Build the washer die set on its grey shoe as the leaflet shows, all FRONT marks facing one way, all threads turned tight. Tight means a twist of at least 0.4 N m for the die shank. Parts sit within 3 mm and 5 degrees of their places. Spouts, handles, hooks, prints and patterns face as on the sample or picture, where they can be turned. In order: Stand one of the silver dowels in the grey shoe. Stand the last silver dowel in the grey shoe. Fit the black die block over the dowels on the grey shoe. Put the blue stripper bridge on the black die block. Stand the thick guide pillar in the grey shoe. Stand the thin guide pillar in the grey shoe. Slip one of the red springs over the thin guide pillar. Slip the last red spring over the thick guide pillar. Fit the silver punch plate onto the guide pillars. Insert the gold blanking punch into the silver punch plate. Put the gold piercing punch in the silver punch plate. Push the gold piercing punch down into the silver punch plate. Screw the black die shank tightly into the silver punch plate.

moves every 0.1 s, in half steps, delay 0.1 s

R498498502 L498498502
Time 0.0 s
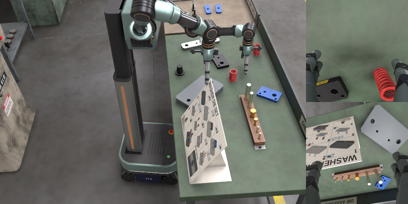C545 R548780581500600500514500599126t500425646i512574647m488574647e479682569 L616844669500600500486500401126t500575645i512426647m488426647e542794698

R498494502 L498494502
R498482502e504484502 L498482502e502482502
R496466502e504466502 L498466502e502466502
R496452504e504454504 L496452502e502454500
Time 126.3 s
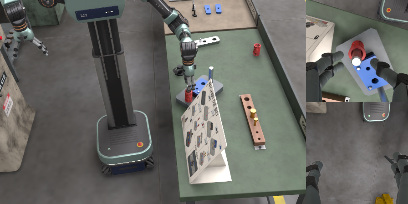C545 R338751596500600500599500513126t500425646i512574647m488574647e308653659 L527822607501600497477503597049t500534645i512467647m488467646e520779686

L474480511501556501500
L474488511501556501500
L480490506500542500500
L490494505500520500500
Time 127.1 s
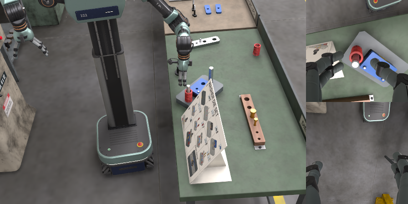C545 R338751596500600500599500513126t500425646i512574647m488574647e308653659 L522816608499600498521502598049t500534645i512467647m488467646e520779686

hold
B501501502
B503504510
B507508521
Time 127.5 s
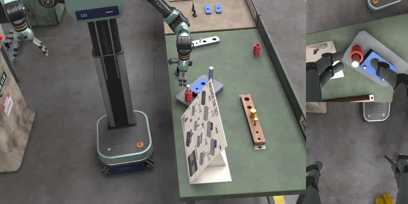C545 R338751596500600500599500514126t500425646i512574647m488574647e309653659 L522816608499600498522502598049t500534645i512467647m488467646e520779686

B511513533
B514517543
B517521552
B520525561
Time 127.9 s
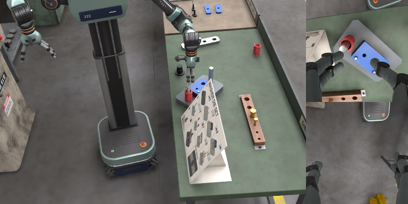C545 R352751587501600500598499522126t500425646i512574647m488574647e318653647 L534816616500600498513502599049t500534645i512467647m488467646e527779692

B522528568
B523531574
B524532577
B525533580
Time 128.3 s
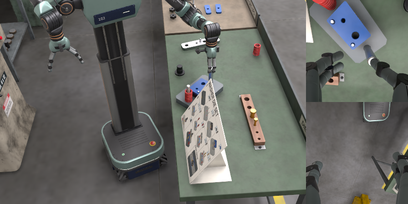C545 R389752572500600500591500541126t500425646i512574647m488574647e344653624 L563816635500600498494502600049t500534645i512467647m488467646e540779709

B525533583
B525533582
B525533580
B524532577
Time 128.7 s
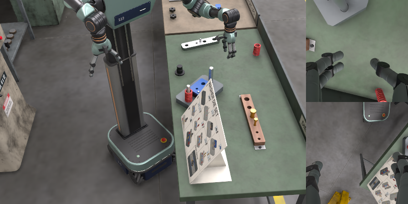C545 R437751564500600501579500561126t500425646i512574647m488574647e380653604 L591816666500600498470502595049t500534645i512467647m488467646e551779733

L497498503 B523530572
B520526564
B518523558
B515519549
